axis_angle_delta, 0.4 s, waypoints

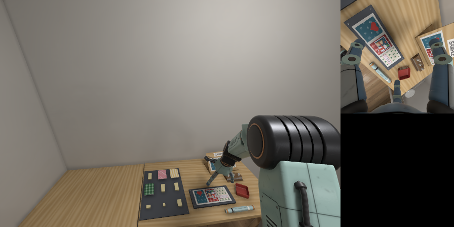R 454 -285 157, 33 -10 -94, 22 -96 18, 142, tips 0 -82 147, 71 41 147, -72 41 147. Base. Camera 58 175 739, 87 -35 -34, -37 -93 0

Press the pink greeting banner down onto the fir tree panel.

done
